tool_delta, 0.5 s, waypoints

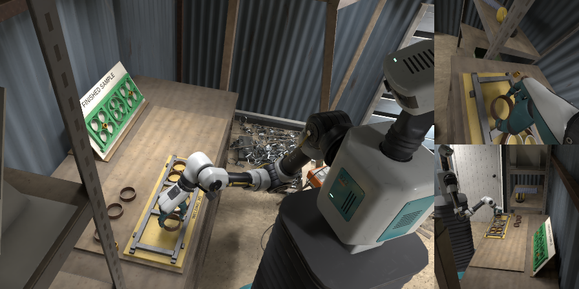R -75 881 602, -1 100 -2, -83 -2 -55, 36, tips 15 12 124, 15 81 125, 6 45 63, -10 42 56, -22 42 51. Base. Camera 959, 6 66 75, 100 -9 0

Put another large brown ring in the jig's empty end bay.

R500495519500500499484t501518498i502482498m500499501r500500500l500500500 B500500500
